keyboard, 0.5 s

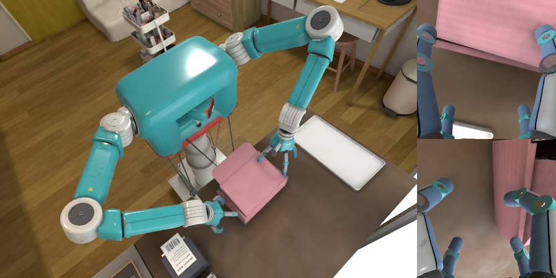R -83 912 281, 32 91 27, 94 -28 -19, 95, tips 0 -55 123, 35 0 123, 0 54 123, -54 0 123. L 143 876 475, -17 97 -19, -96 -21 -16, 126, tips 0 72 123, 73 0 123, 0 -73 123, -72 0 123. Base. Camera 1739, -12 82 55, 99 14 0

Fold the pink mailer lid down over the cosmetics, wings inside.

R> a4 r41 s4 k7 j9 z31 thumb 0 -18 0 index 47 0 1 middle 0 18 0 ring -17 0 0 L> a1 f22 w7 i2 q2 l3 thumb 0 1 1
